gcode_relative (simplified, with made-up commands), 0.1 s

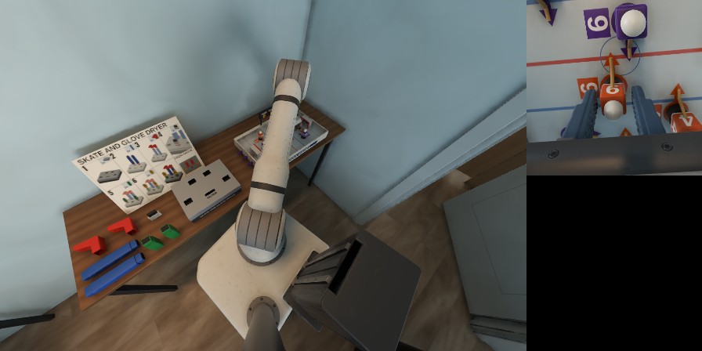R 357 -578 848, -1 0 -100, 98 -19 -1, 36. Base. Head -49 58. Camera -31 98 1584, 35 -40 -85, -76 -65 0

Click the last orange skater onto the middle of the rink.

G91 G1 X0.4 Y-0.5 Z3.6
